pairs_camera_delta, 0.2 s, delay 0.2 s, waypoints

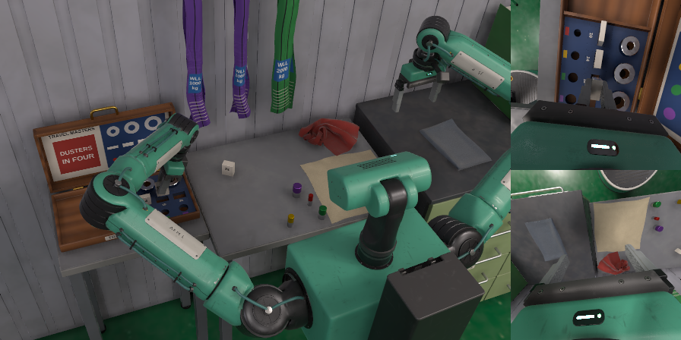R 431 -185 1578, -3 71 70, -91 27 -30, 110. L -269 48 1665, -35 75 56, -32 -66 68, 18. Base. Camera 1282, 3 -71 -70

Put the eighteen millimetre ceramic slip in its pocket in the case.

R: position x=+0 y=+0 z=+0 rotation rx=-0.1 ry=+0.2 rz=+0.6 | L: position x=-2 y=+14 z=+13 rotation rx=-0.1 ry=-1.0 rz=-0.7 grip=-18 | base forward=+0 left=+0 turn_left=+0.0
